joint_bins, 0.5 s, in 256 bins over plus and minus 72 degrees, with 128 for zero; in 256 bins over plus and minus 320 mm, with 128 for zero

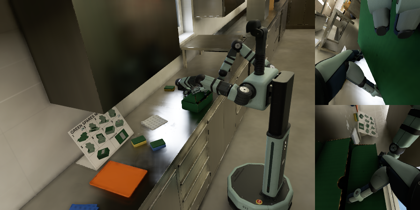R joints 138 -8 32 118 1 45 -51, 511 66 1012, 64 3 -77, 39 84 36, 81, tips 18 -23 96, 15 97 99, 3 97 101, -10 93 101. L joints 108 7 26 50 -15 -51 -73, 632 59 960, 6 1 -100, -9 100 0, 81, tips 14 22 97, 20 -100 98, 4 -100 99, -11 -101 96. Torso joints 742. Base. Camera -545 1589 1975, 62 -61 -48, -75 -65 -14

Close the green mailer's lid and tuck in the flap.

130 129 124 128 116 112 113 255 128 128 128 128 130 126 128 130 126 128 133 125 128 128 128 128 128 128 128 255 128 128 128 128 128 128 128 128 128 128 128 128 128 128 128 128
